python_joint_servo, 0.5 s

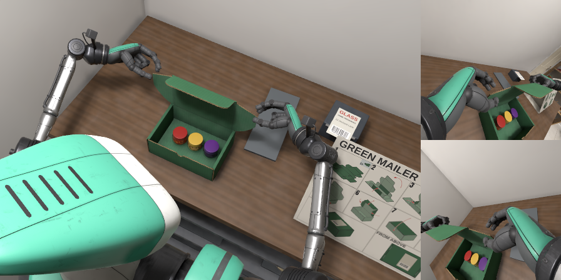R joints 39 37 -22 90 93 -54 28, 579 -107 207, -13 91 -39, 99 13 -1, 24, tips 15 27 124, 24 65 126, 6 66 125, -10 40 66, -22 39 60. L joints 34 32 3 81 93 -76 15, 569 236 208, -12 -92 -38, -99 13 -1, 25, tips 15 -27 124, 24 -67 125, 6 -66 125, -10 -40 66, -22 -39 60. Torso joints 270. Base. Camera -80 -235 1124, 48 20 -85, 45 -89 5
right.servo_j([0.681, 0.638, -0.384, 1.572, 1.630, -0.950, 0.486])
right.gripper.move(0.024)
right.move_thumb(0.015, 0.027, 0.124)
right.move_index(0.024, 0.065, 0.126)
right.move_middle(0.006, 0.066, 0.125)
right.move_ring(-0.010, 0.040, 0.066)
right.move_little(-0.022, 0.039, 0.060)
left.servo_j([0.590, 0.564, 0.051, 1.422, 1.616, -1.321, 0.264])
left.gripper.move(0.025)
left.move_thumb(0.015, -0.027, 0.124)
left.move_index(0.024, -0.067, 0.125)
left.move_middle(0.006, -0.066, 0.125)
left.move_ring(-0.010, -0.040, 0.066)
left.move_little(-0.022, -0.039, 0.060)
torso.move(0.270)
base.move(0.000, 0.000, 0.000)

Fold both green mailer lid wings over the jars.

right.servo_j([0.665, 0.611, -0.418, 1.599, 1.581, -0.906, 0.517])
right.gripper.move(0.007)
right.move_thumb(0.015, 0.034, 0.124)
right.move_index(0.024, 0.054, 0.126)
right.move_middle(0.006, 0.056, 0.125)
right.move_ring(-0.010, 0.040, 0.065)
left.servo_j([0.552, 0.537, 0.034, 1.476, 1.590, -1.280, 0.282])
left.gripper.move(0.008)
left.move_thumb(0.015, -0.034, 0.124)
left.move_index(0.024, -0.057, 0.125)
left.move_middle(0.006, -0.056, 0.125)
left.move_little(-0.021, -0.039, 0.059)
